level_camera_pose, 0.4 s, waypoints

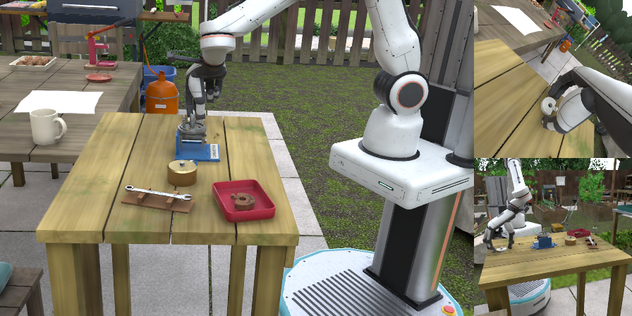R -91 454 1319, -1 100 2, -24 -2 97, 61, tips 21 25 177, 34 108 178, 9 108 178, -14 57 94, -30 55 84. Base. Camera 477, 2 40 91, 100 -6 0
R477614580499600502476498597061t500500500i500500500m500500500r500500500l500500500 B500500500

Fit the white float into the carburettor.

R477614580499600502476498597045t500508500i500491500m500489500
